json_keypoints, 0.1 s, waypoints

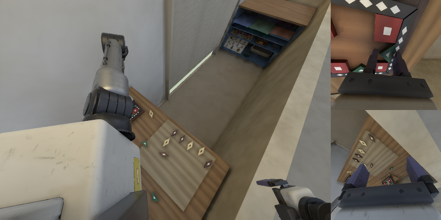R 480 -80 1244, 0 0 -100, 0 -100 0, 94. L -40 575 863, 13 9 -99, 79 60 16, 38. Base. Camera 170 63 1668, 8 46 -88, 99 -16 0
{"right": {"points": [479.6, -80.4, 1364.3, 479.6, -23.5, 1244.3, 479.6, -137.5, 1244.3]}, "left": {"points": [-55.3, 563.9, 981.1, -17.2, 592.0, 867.1, -62.5, 557.4, 858.1]}, "base": [0.0, 0.0, 0.000]}

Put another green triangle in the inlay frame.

{"right": {"points": [480.0, -80.3, 1364.1, 480.0, -23.3, 1244.1, 480.0, -137.3, 1244.2]}, "left": {"points": [-49.8, 539.3, 995.7, -9.2, 569.2, 882.2, -59.3, 531.0, 872.2]}, "base": [0.0, -0.3, 0.000]}
